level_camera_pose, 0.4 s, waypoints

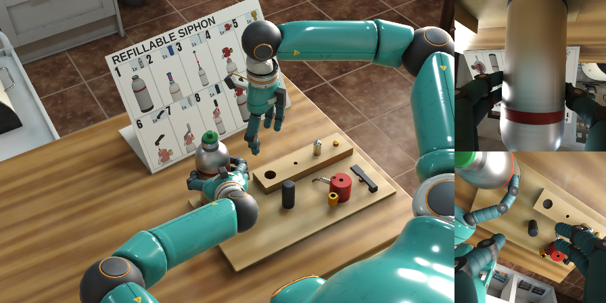R 24 866 906, 0 100 0, 47 -1 88, 61, tips 0 -40 145, 12 38 147, -12 39 147. L -83 956 899, -22 44 87, -97 1 -25, 64, tips 0 45 145, 12 -36 147, -12 -36 147. Base. Camera 1916, -4 71 71, 100 6 0
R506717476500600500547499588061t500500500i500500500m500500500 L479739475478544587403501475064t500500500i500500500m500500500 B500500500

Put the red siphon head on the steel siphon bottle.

R530728477501600500592500539062 L479739475478544587403501474050t500463490i500532491m500532491 B499500500
